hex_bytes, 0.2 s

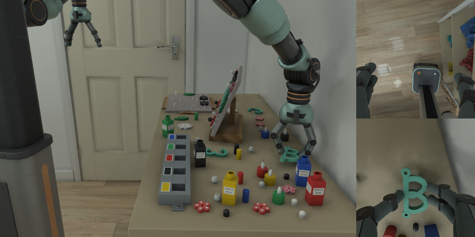R 325 384 805, 0 100 0, 93 -1 -37, 37, tips 0 -28 145, 12 26 146, -12 27 146. L -407 133 1352, 0 100 0, 97 0 -25, 126, tips 0 75 145, 12 -74 147, -12 -74 147. Base. Camera 420, 0 33 94, 100 0 0

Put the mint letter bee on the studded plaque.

90576364080A7FA82CD28800800800800800800800800800800800800800800800000800800800800800800800800800800800800
